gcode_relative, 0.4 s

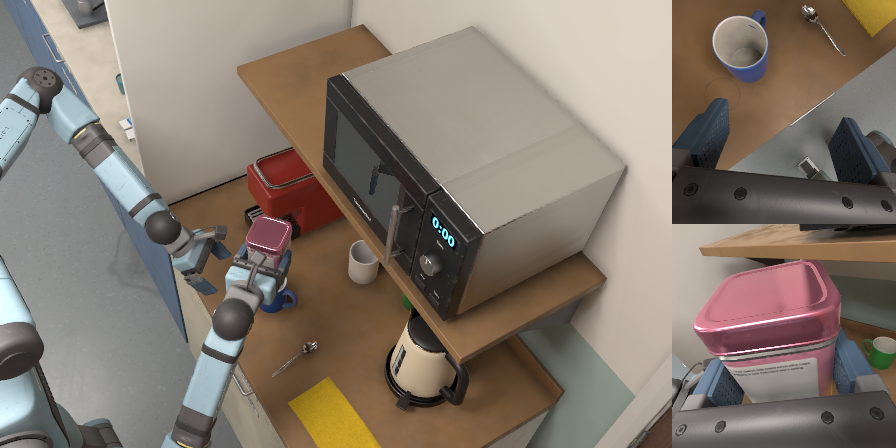R 606 8 416, 76 65 -9, 65 -76 0, 73. L 549 170 188, 46 -44 -77, -69 -72 -1, 94. Camera 211 -802 1658, 35 51 -78, 86 -51 5

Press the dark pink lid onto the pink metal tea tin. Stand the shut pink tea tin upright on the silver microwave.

T1 G91 G1 X15.9 Y-8.9 Z92.2 A-0.1 B-0.1 C-1.9 S63.3
